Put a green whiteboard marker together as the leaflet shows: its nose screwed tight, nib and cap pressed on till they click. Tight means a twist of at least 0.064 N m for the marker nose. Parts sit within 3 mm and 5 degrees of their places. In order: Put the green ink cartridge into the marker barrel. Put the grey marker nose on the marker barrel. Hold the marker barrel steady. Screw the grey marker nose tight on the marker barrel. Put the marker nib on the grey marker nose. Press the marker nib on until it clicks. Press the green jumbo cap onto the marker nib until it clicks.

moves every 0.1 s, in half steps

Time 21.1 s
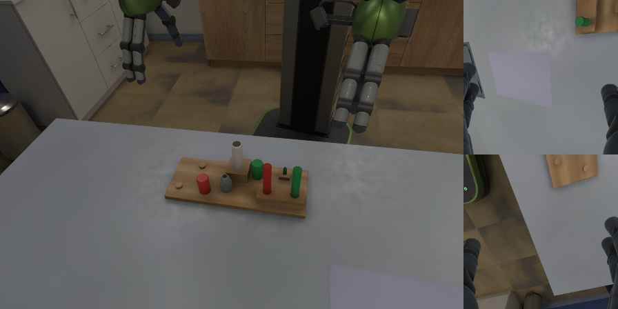C546 R458569386500600500458500409126t500425646i512574647m488574647e477482448 L537568333480588456537548580126t500575645i512426647m488426647e578507422

R502496507 L500498503
B503501500
B511504500
B522507500
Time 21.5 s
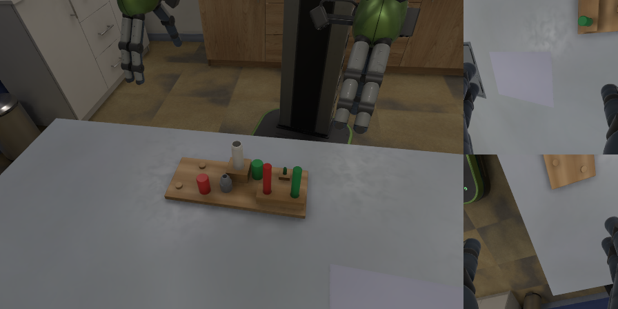C546 R457568384500600500458500409126t500425646i512574647m488574647e476480445 L536568331480588456537548579126t500575645i512426647m488426647e578507420

B532511500
B538513500
B541514500
B540513501
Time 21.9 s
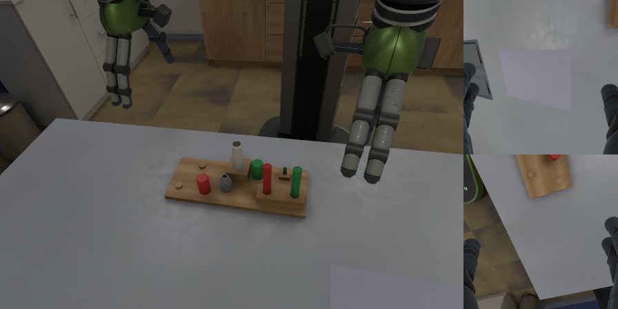C546 R455569366500600501458501409126t500425646i512574647m488574647e475480429 L534569312480588457537547580126t500575645i512426647m488426647e576506404

B536512501
B528510500
B518506499
B508503500
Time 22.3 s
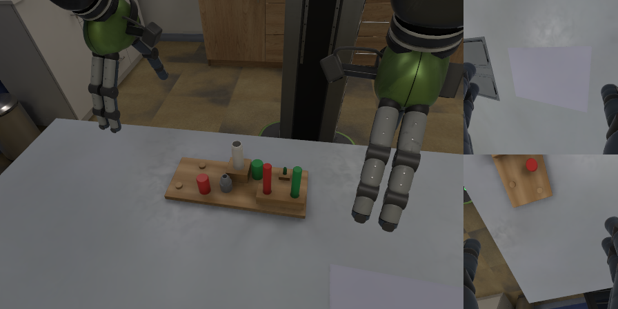C546 R454569354500600501458501409126t500425646i512574647m488574647e474481416 L533569301480588457537548580126t500575645i512426647m488426647e575507392

hold
hold
hold
hold
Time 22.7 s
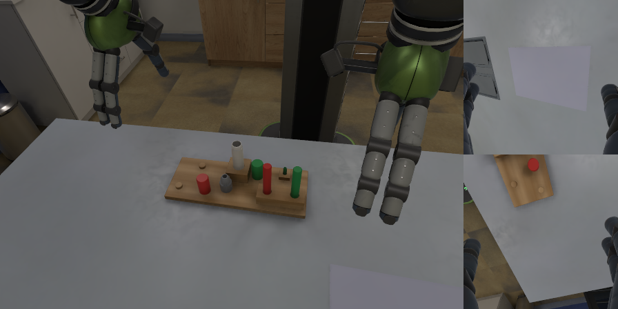C546 R455568355500600500458500409126t500425646i512574647m488574647e474480415 L534568302480588456537548580126t500575645i512426647m488426647e575507391

hold
hold
hold
hold
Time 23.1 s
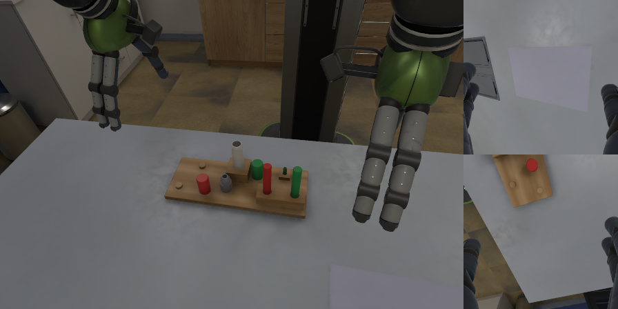C546 R454569355500600500458500409126t500425646i512574647m488574647e474480415 L534569301480588457537548580126t500575645i512426647m488426647e575507391

hold
hold
hold
hold
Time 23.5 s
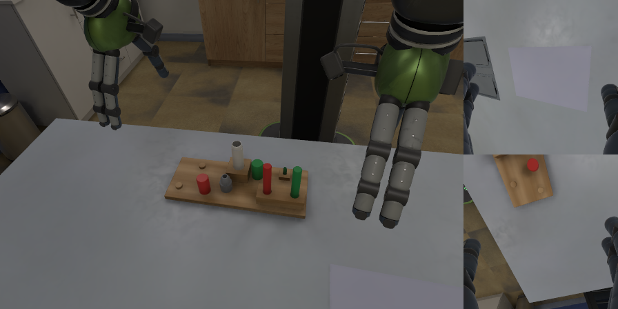C546 R454569355500600500458500409126t500425646i512574647m488574647e474480415 L534568301480588457537548580126t500575645i512426647m488426647e575507391

R516498503500512500500t500508500i500492500m500492500 L498502522499494510500t500491500i500509500m500509500
R531500500500524500500t500512500i500488500m500488500 L493506543500490521500t500488500i500512500m500512500
R544502498500534500500t500511500i500489500m500489500 L490512565501484530500t500489500i500511500m500511500
R548502499500536500500t500510499i500490499m500490499 L489512572500482534500t500489500i500511500m500511500
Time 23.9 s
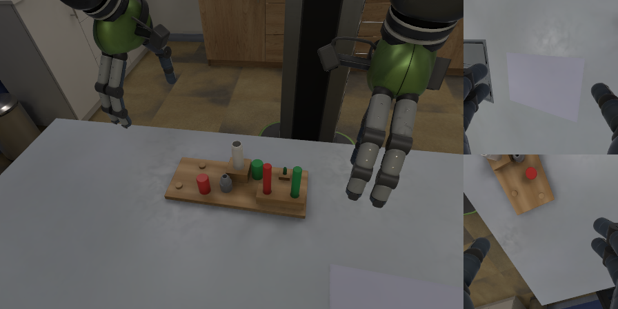C546 R459570354500600501446500416107t500437646i512561647m488561647e475482416 L532570308473585455525551582107t500563646i512438647m488438647e578513397

R549502497500538500500t500511500i500489500m500489500 L488512576502482535500t500489500i500511500m500511500
R548502496498538499500t500511500i500489500m500489500 L486514577502482535500t500489500i500511500m500511500
R548504493498538499500t500512500i500488500m500488500 L484514575502482538500t500489500i500511500m500511500
R546504492498538499500t500511500i500489500m500489500 L484516575502480538500t500489500i500511500m500511500
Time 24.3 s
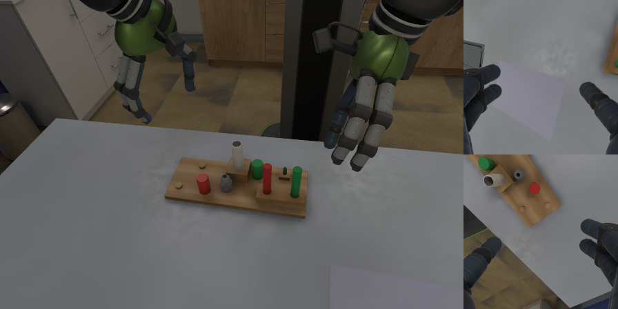C546 R467571352500600500428500430080t500451646i512548647m488548647e478489419 L529572321460578452505554584080t500549646i512452647m488452647e584522411

R546504492500538500500t500511500i500489500m500489500 L487514575502480538500t500489500i500511500m500511500
R546506494500538500500t500511500i500488500m500488500 L487514575500482537500t500489500i500511500m500511500
R548504493500538500500t500512500i500488500m500488500 L487514575500482537500t500489500i500512500m500512500
R548506493498538499500t500512500i500488500m500488500 L486516577500482537500t500488500i500512500m500512500
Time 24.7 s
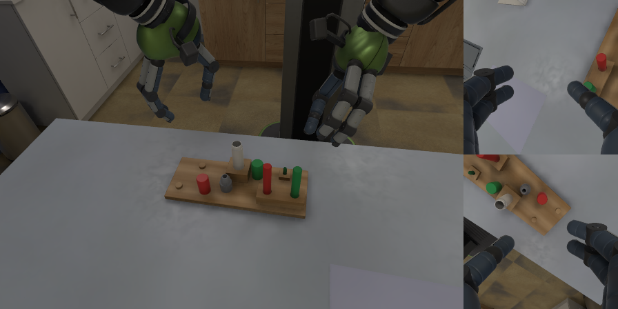C546 R475572350500600501414500448052t500465646i512534647m488534647e481494422 L526575333450568447483553583053t500536646i512465647m488465647e591528426

R545504490497538500500t500512500i500488500m500488500 L486516577500480537500i500508500m500508500
R545506490498538499500t500512500i500488500m500488500 L486516577502482538500t500490497i500508498m500508498
R546504489498536499500t500510497i500492498m500493498 L486514577502482538500t500496500i500504500m500504500
R547506490498538499500t500503500i500497500m500497500 L486514577500482537500t500491498i500507499m500507499
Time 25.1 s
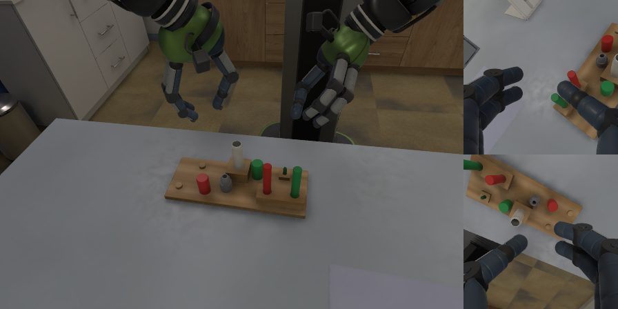C546 R483573348500600500405500469026t500478645i512521646m488522646e485499425 L523577346443557441463546581035t500526645i512474646m488474646e598531441

R546506492500538500500t500507498i500494499m500494499 L484516575500480537500t500480493i500515496m500515496
R546506492500538500500t500517494i500486496m500486496 L484516575500480537500t500495499i500504499m500504499
R545504490500538500500t500503499i500497499m500497499 L486516577500482537500t500507502i500496501m500496501
R545506490498538499500t500494502i500504501m500503501 L486514577500482537500
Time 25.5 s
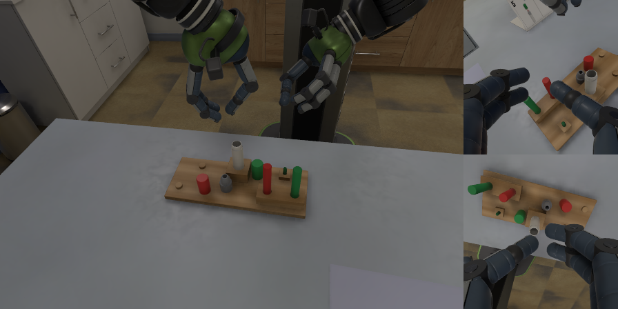C546 R491574346500600501400500491010t500487642i512514644m488514644e488503428 L519580359439544434445536575026t500521644i512478646m488478646e605531454

R546506489497538500500t500490504 L486516577500482537500
R546506489497536500500 L484516575502482538500t500503501
R546504489500538500500 L483516577502482538500
R545506490500538500500 L484514575500482537500
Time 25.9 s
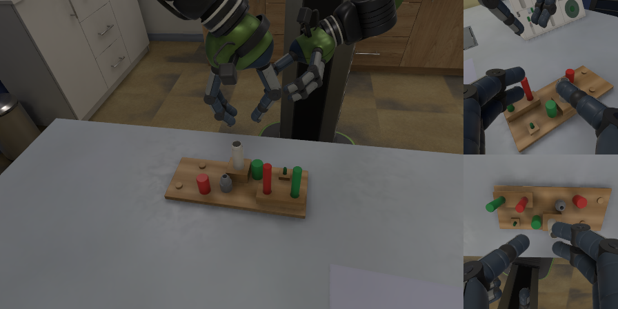C546 R499575344500600501401500514024t500479645i512520646m488519646e492506431 L516582371439531428430521568033t500526645i512475646m488475646e612530462

R545506490500536500500 L485516574500482534500
R542506491497534500500 L486514569501482533500
R540504492497532500500 L489514563503484531500
R539504491498532499500 L488512558503486528500
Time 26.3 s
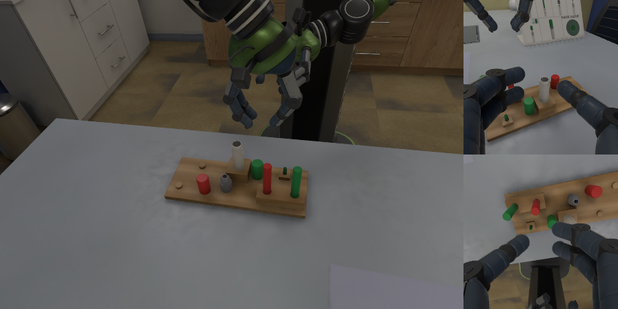C546 R506576342500600500406500534024t500479645i512520646m488519646e496509434 L513584383442520421421506561034t500526645i512475646m488475646e618529463

R540504492500534500500 L493512546500488521500
R542506491500536500500 L495508527500492513500
R545506490500536500500
R545506490497538500500
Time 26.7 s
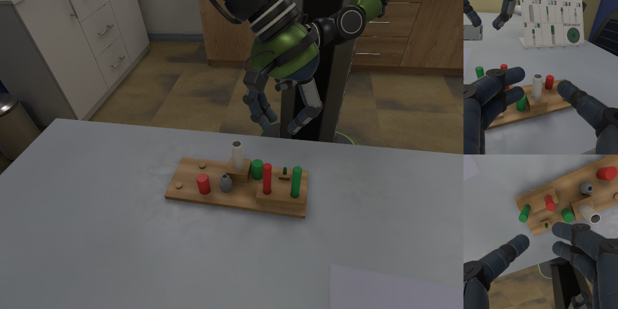C546 R514578340500600501415500553024t500479645i512520646m488519646e499511435 L513586387444516419418500557034t500526645i512475646m488475646e620529460

R545504490497538500500
R543504492497536500500
R538504492500530500500
hold
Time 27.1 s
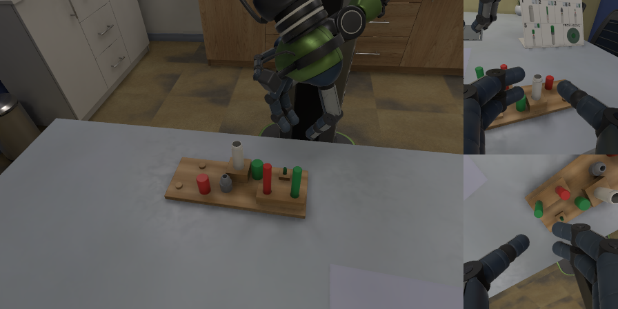C546 R521579339500600500428500569024t500479645i512520646m488519646e503512437 L513586387444516419418500557034t500526645i512475646m488475646e620529460

hold
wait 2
L500498503
hold
R499496504
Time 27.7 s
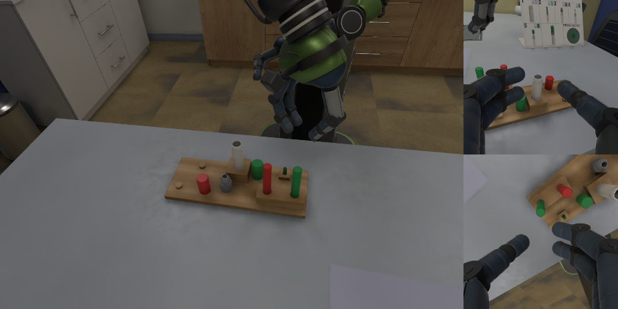C546 R521579338500600500429500570024t500479645i512520646m488519646e504512437 L513586387444516419418500557034t500526645i512475646m488475646e620529460

hold
R499498504
R499498504
hold
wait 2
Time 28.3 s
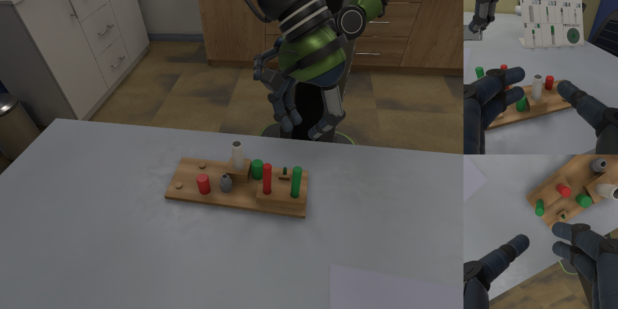C546 R521579339500600500429500570024t500479645i512520646m488519646e504512437 L513586387444516419418500557034t500526645i512475646m488475646e620529460

R500508503e500508500 L500508503e498510499
R499524502e500524500 L500524503e498526499
R500542503e498540499 L499542502e498542499
R499552502e498550499 L499552502e497552497
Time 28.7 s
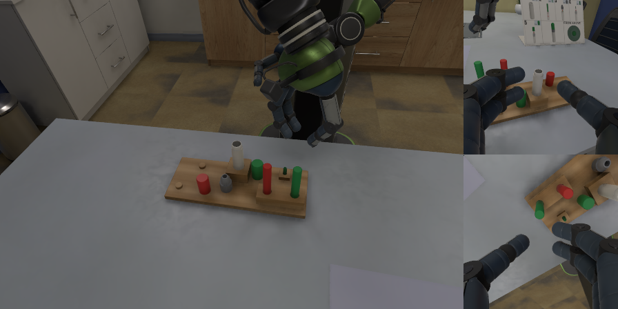C546 R521584339500600500429500570024t500479645i512520646m488519646e504515437 L513590387444516419418500557034t500526645i512475646m488475646e620532460

R499552502e500552500 L499552502e498554499
R499542502e500548500 L500542503e500548500
R500524503e500530500 L500524503e502530501
L499510504
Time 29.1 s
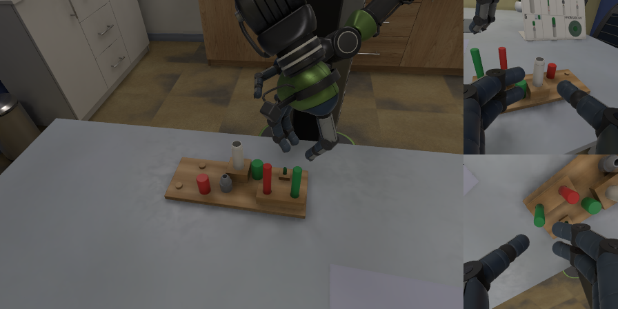C546 R521590339500600500429500570024t500479645i512520646m488519646e504524437 L513597387444516419418500557034t500526645i512475646m488475646e620541460

hold
hold
hold
hold
R500514500
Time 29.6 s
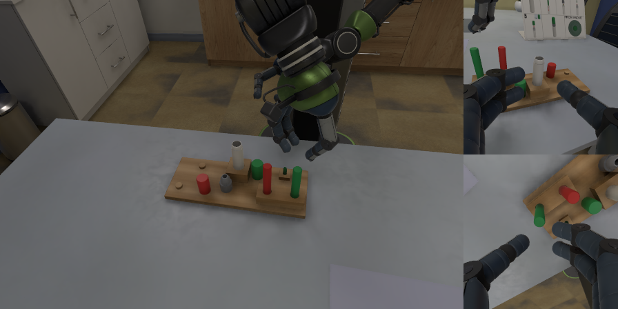C546 R521591339500600500429500570024t500479645i512520646m488519646e504524437 L513597387444516419418500557034t500526645i512475646m488475646e620541460

R500530500
R500546497
R500552497
R500550497
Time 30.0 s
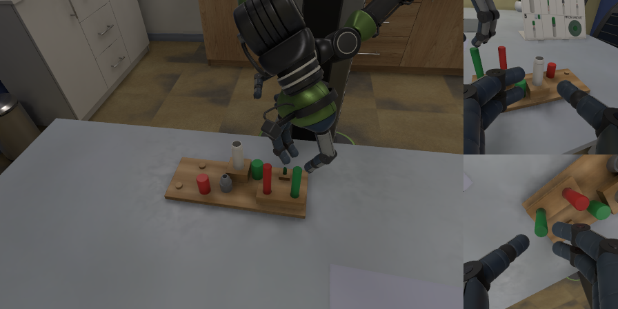C546 R521598338500600500429500570024t500479645i512520646m488519646e504522435 L513597387444516419418500557034t500526645i512475646m488475646e620541460

R500542500
R500526503
hold
hold
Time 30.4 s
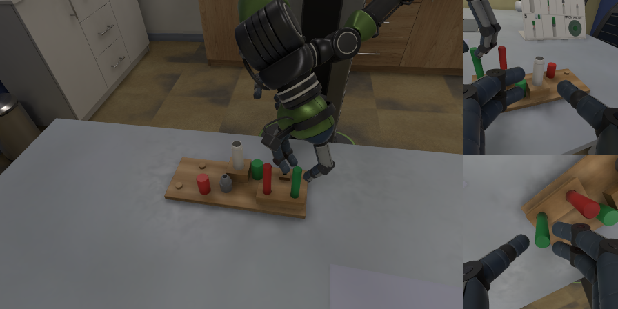C546 R521603338500600500429500570024t500479645i512520646m488519646e504520432 L513597387444516419418500557034t500526645i512475646m488475646e620541460

hold
hold
Rt500504500i500497500m500497500
Rt500505500i500496500m500496500
Rt500505500
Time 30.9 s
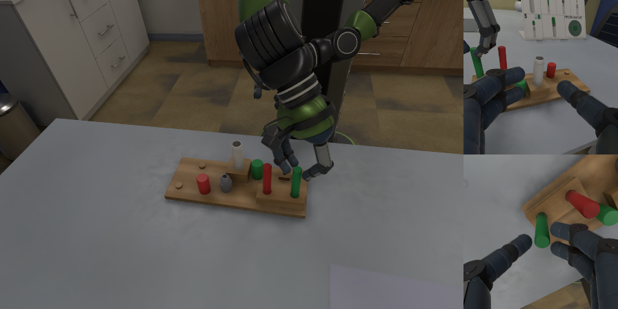C546 R521603338500600500429500570017t500483645i512518646m488517646e504520432 L513597387444516419418500557034t500526645i512475646m488475646e620541460

Rt500505500i500496500m500496500
Rt500505500i500496500m500496500
Rt500505500i500496500m500496500
Rt500505500i500496500m500496500
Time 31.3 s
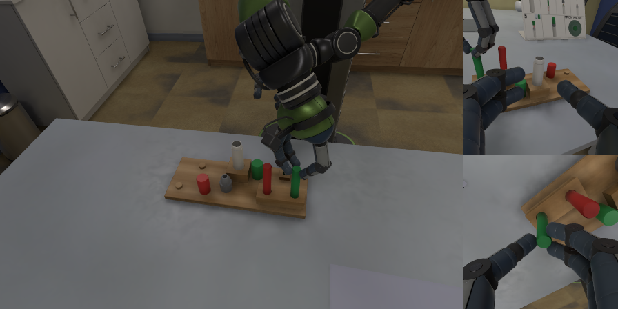C546 R521603338500600500429500570009t500488646i512514646m488513646e504520432 L513597387444516419418500557034t500526645i512475646m488475646e620541460

Rt500499500i500501500m500496500
Rt500503498i500498499m500498499
Rt500506497i500496498m500497498
R499496502t500509496i500495498m500496498
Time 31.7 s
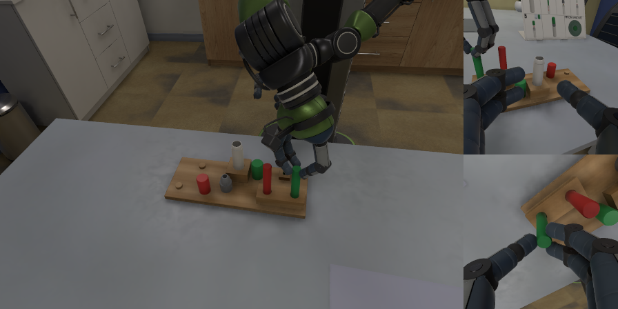C546 R521603338500600500429500570007t500489645i512514646m488512646e504520432 L513597387444516419418500557034t500526645i512475646m488475646e620541460

R499476502t500506498i500496499m500497499
R500450503m500496499
R500422503
R499402504
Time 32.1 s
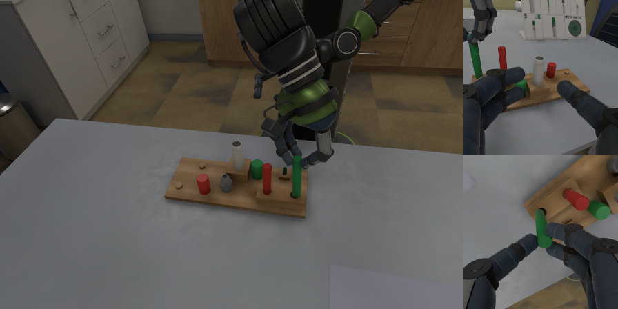C546 R521594338500600500429500570007t500489645i512514646m488513646e504522435 L513597387444516419418500557034t500526645i512475646m488475646e620541460

R486390514t500506498i500495498m500495498
R470390527502500501500i500494498m500494498
R441418549503500503500t500507497
R414452569i500493498
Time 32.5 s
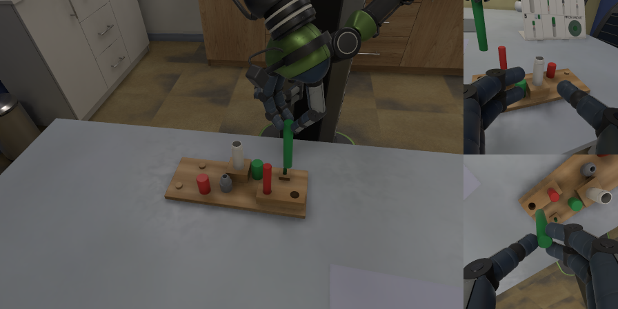C546 R515578343499600500429499570006t500489645i512513646m488512646e502526440 L513597387444516419418500557034t500526645i512475646m488475646e620541460

R397482583503500503500m500494498
R394496586
R410504576504500501500
R431510557
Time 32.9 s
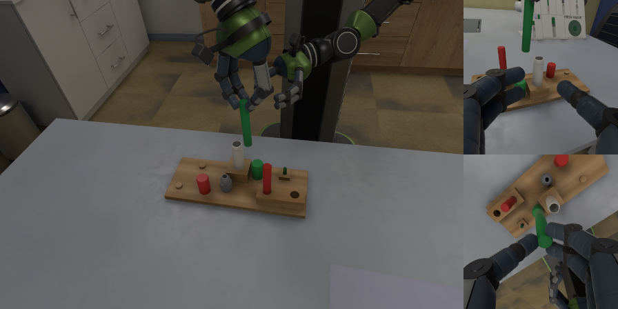C546 R498577356499600501429498570006t500490645i512513646m488512646e496533452 L512597387444516419418500557034t500526645i512475646m488475646e620541460

R459510533
R482506516502500501500
hold
hold
hold
